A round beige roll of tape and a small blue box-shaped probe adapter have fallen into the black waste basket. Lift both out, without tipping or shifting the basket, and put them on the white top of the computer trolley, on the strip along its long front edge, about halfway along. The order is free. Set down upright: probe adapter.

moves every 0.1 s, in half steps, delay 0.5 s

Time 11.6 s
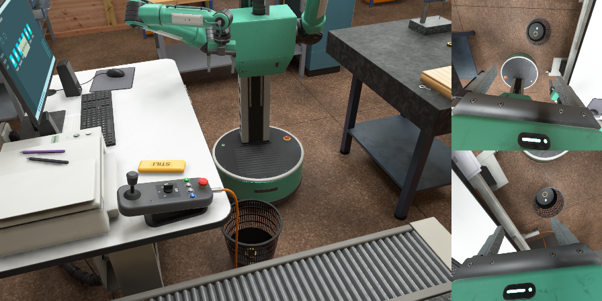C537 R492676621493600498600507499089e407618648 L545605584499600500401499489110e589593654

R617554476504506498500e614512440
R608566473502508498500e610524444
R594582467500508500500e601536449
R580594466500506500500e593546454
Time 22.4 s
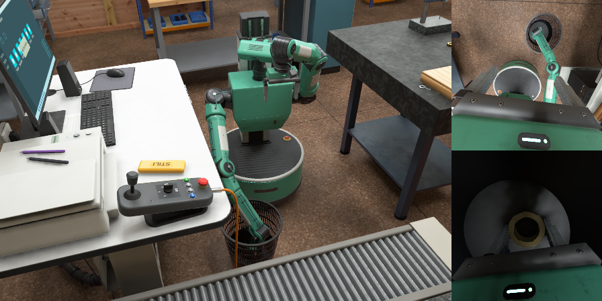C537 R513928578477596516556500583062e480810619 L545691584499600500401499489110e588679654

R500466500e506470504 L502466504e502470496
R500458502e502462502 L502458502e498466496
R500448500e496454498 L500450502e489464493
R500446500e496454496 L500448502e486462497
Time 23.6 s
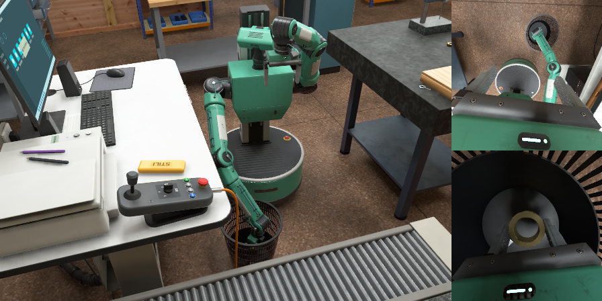C537 R513909578477596516556500583062e479792618 L545672584499600500401499489110e586663654

R500456500e504462502 L500456504e498462496
R500456500e504462502 L500458504e500464494
R500458500e504464504 L502460502e501466492
R500458502e504464504 L502460502e500464494
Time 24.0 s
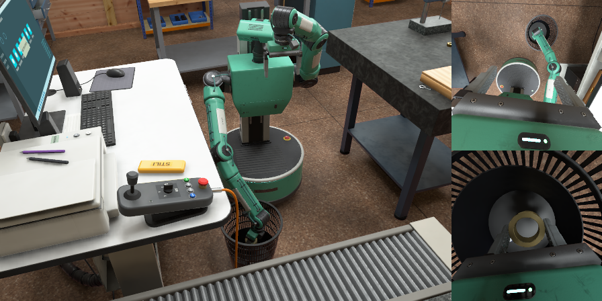C537 R513900578477596516556500583062e479783618 L545663584499600500401499490110e586654654

R500456502e502462502 L500458502e496464496
R500458500e504464504 L500458504e498464494
R500458500e504464504 L500458504e498464494
R500462502e508468505 L502464502e505466492
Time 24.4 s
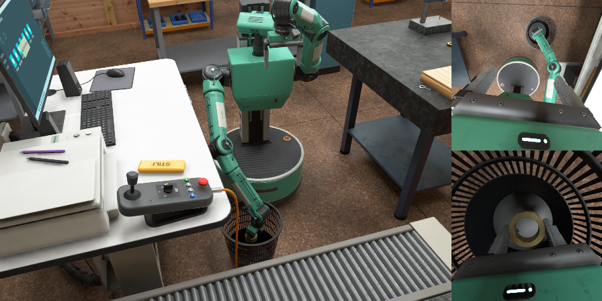C537 R513890578477596516556500583062e479772618 L545653584499600500401499489110e587643654

R500472502e513476511 L502472502e512466493
R500484502e511488509 L502484502e508478495
hold
hold
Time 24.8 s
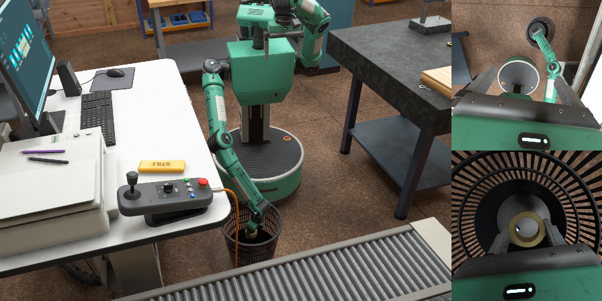C537 R513881578477596516556500583062e479763618 L545644584499600500401499489110e587633654

hold
hold
hold
R504480498
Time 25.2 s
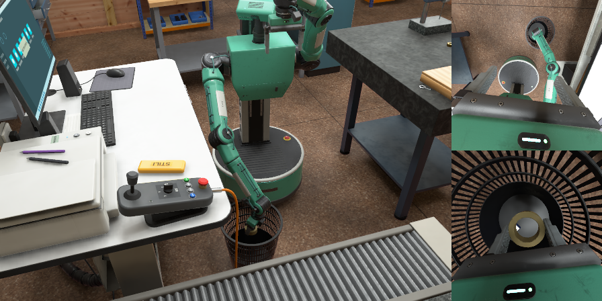C537 R513877578477596516556500583062e481759619 L545640584499600500401499489110e589628654

R511464489498500500500
R524446472498502498500
R539434457498502496500
R550428444496502496500
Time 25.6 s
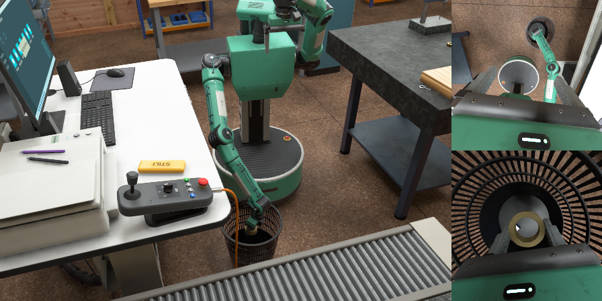C537 R513877578477596516556500583062e481759619 L545641584499600500401499489110e589628654

R554426440496502496500
R554422438496502494500
R548418439496502494500
R540408439496502496500e546460495
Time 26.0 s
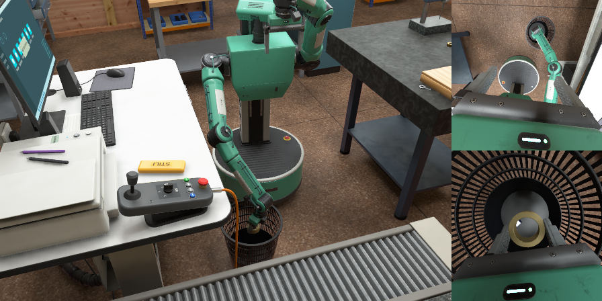C537 R517869574478596515557500582062e480755616 L545640584499600500401499489110e589628654

R534400446496502496500e535452488
R527390450496502496500e515444483
R517384455496502496500e501440480
R509378459498502496500e491434481
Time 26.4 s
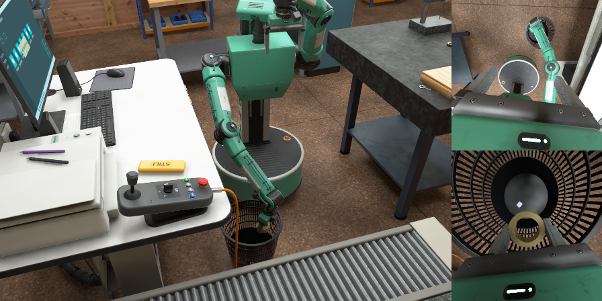C537 R528853560482598513558500581062e488748614 L545640584499600500401499489110e589628654

R504376466498502496500e485432479
R498372470e481432483
R490372473500502498500e481434487
R488372475500502498500e485434491
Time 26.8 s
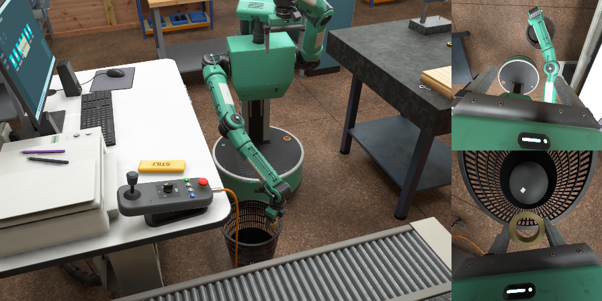C537 R535827546485598509559501580062e493733609 L545640584499600500401499489110e589628654

R484372475500502498500e488436495
R485372481500502498500e490440495
R479372481e492442499
R473372486500502500500e490442501
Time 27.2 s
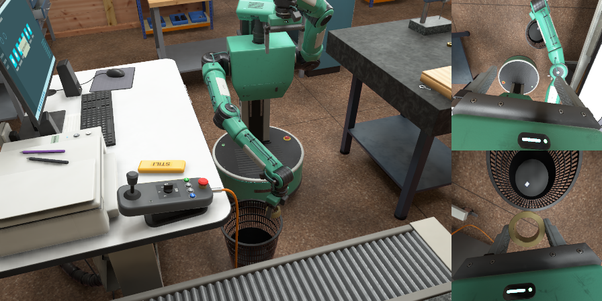C537 R535800539488599508560501580062e487717605 L545640584499600500401499489110e589628654

R469374492e486440503
R462374497500504500500e476440506
R456378505e470438506
R449382512
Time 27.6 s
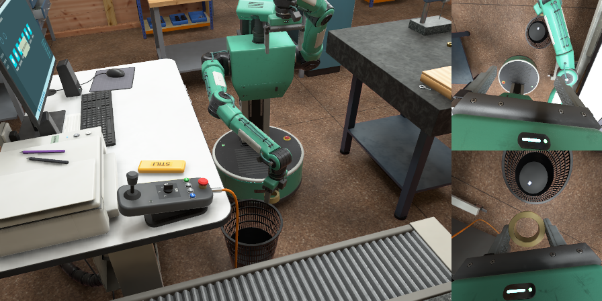C537 R532775534489599508562500579062e484705604 L545640584499600500401499489110e589628654

R443384518
R434388525500502500500
R428396529e435444522
R420402532500502500500e434446527
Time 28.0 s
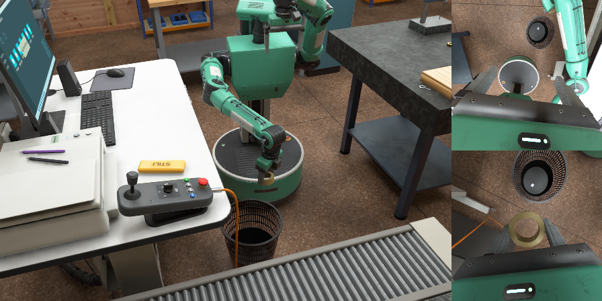C537 R525748532489599508563500578062e478691604 L545640584499600500401499489110e589628654

R414408534e430454529
R406418539502502502500e428464529
R399428541504502504500e430470531
R392440539506502506500e432476533
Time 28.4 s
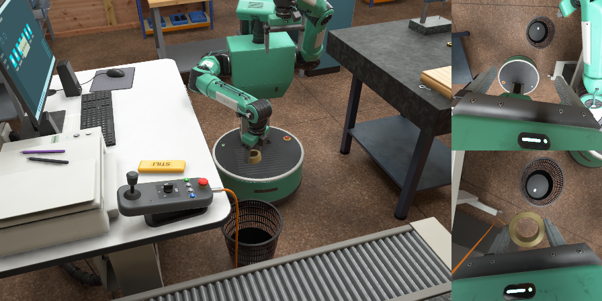C537 R509720537490599508564501577062e461673609 L545640584499600500401499489110e589628654

R386448538506504506500e437468540
R382456538507504508500e441470542
R380464540507504508500e441480542
R380478538507504508500e443482544
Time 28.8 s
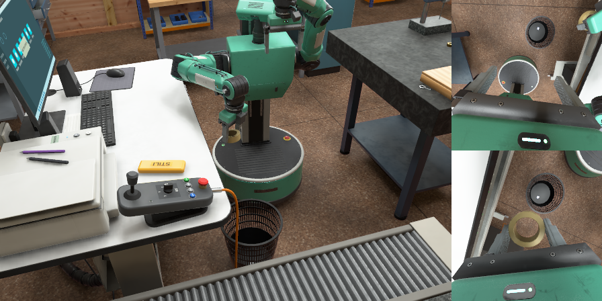C537 R488702545489599509565500576062e444664617 L545640584499600500401499489110e589628654

R384490536507504508500e447490540
R406510531507502508500e454506527
R433528523504502506500e461516517
R463536513502502504500
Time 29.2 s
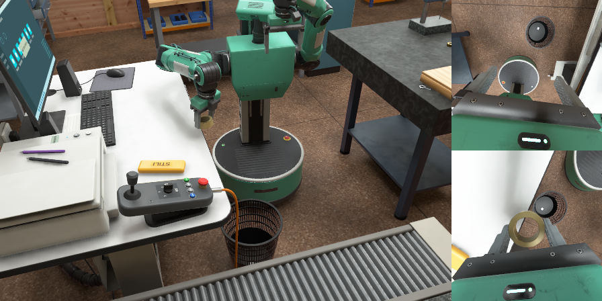C537 R466694552485598513567500575062e432659624 L545640584499600500401499489110e589628654

R488534507
R500520504
hold
hold
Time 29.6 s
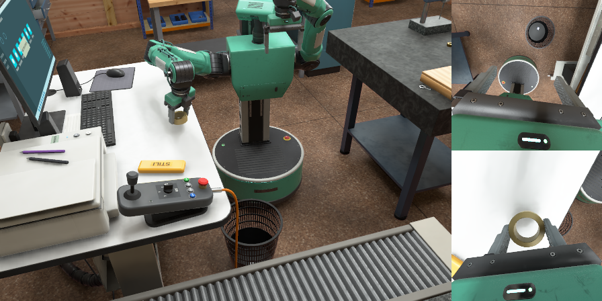C537 R441695559481596519569500573062e417658634 L545640584499600500401499489110e589628654

hold
hold
hold
R504498502
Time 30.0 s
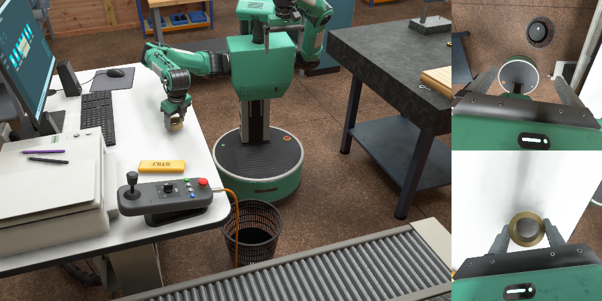C537 R439700560480596519569500573062e414660635 L545640583499600500401499489110e589628654

hold
hold
hold
R502506502
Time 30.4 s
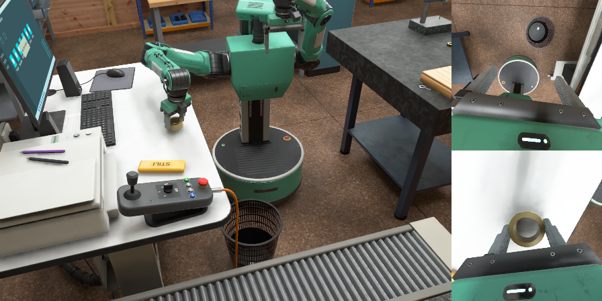C537 R439700560480596519569500572062e414660635 L545640584499600500401499489110e589628654

R502516502
R500520504
R500520504
R502510502
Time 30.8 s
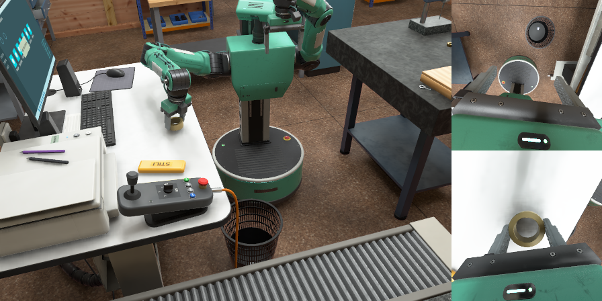C537 R439700560480596519569500573062e414660635 L545640584499600500401499489110e589628654

hold
hold
R502500502500500500520
R502496502
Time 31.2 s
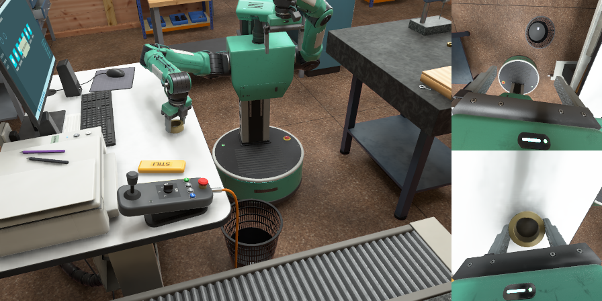C537 R439705560480596519569500572062e413662635 L545640584499600500401499489110e589628654

hold
hold
hold
hold
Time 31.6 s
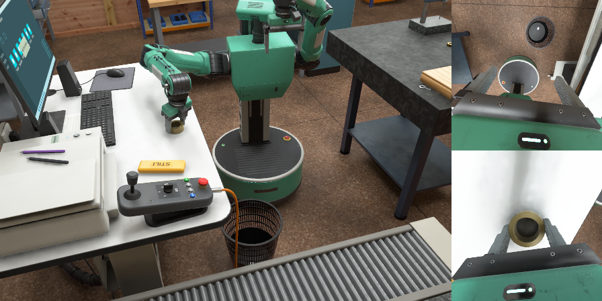C537 R439705560480596519569500572077e413662634 L545640584499600500401499489110e589628654

hold
hold
R502480502
R506462502e518484497
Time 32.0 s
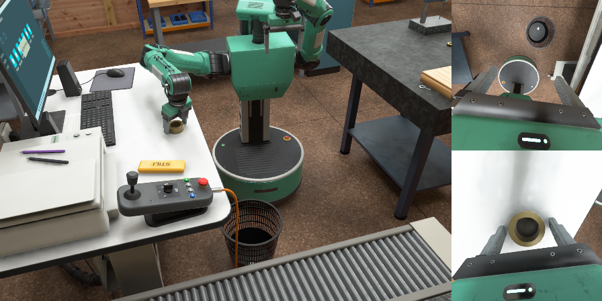C537 R439704560480596519569500572082e413662634 L545640584499600500401499489110e589628654

R526450500498500500500e528476494
R550450499496502498500e533478488
R582466496494502494500e539482481
R608488495491504493500e545488477
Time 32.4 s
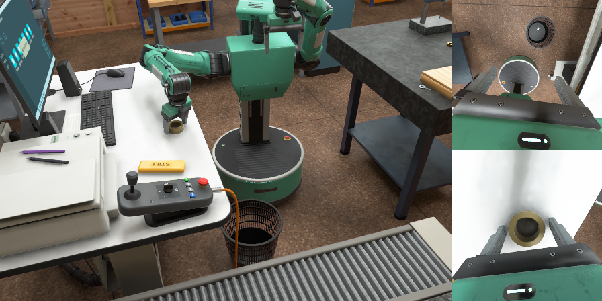C537 R439703560480596519569500572082e413661634 L545640583499600500401500489110e589628654

R626506491491506491500e550496470
R630518491491506491500e554500466
R630528491491504491500e556504464
R628536489493504492500e560508466
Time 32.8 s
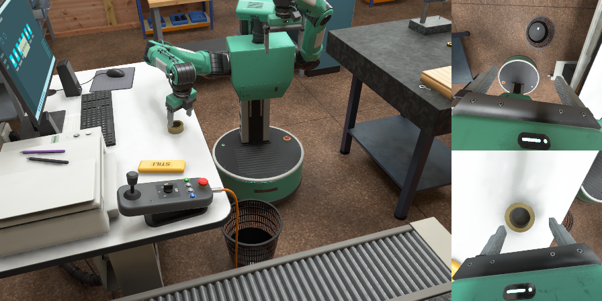C537 R447694559482597517570500572082e418657634 L545640584499600500401499489110e589628654

R623546488493504492500e564514462
R617556484495504492500e567524457
R611568484498504494500e569532457
R603578483500504496500e573538459
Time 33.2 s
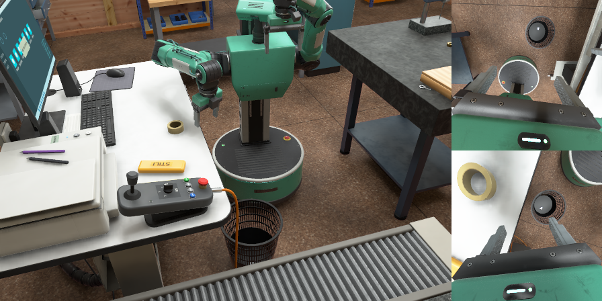C537 R474697557488599511572501569082e428655628 L545640583499600500401499489110e589628654

R597584485500504496500e571542461
R592590490498506498500e568546465
R586592496496510498500e562546470
R584596500496512498500e558550474
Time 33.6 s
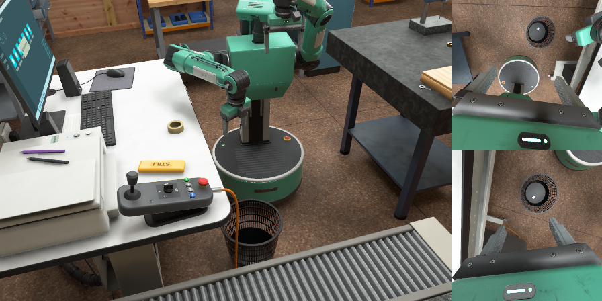C537 R501708553494599508574499567082e441658621 L545640584499600500401499489110e589628654

R576602503498514496500e554554476
R567610505498514496500e551560476
R552616500500510498500e545568481
R540620495502506498500e549576481
